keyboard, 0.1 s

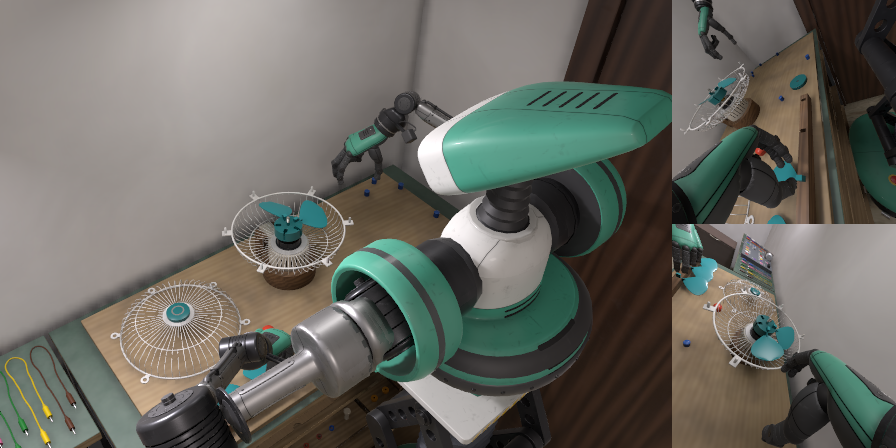R 91 926 1214, -1 100 -1, -99 -1 -17, 78, tips 15 0 124, 23 93 125, 6 93 125, -10 40 65, -22 39 59. L -76 1067 739, 0 100 0, -37 0 -93, 20, tips 15 -29 124, 23 -64 125, 7 -65 125, -10 -40 66, -22 -39 60. Base. Camera 1159, 2 67 75, 100 -4 0

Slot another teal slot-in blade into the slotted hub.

L> f1 s1 x1
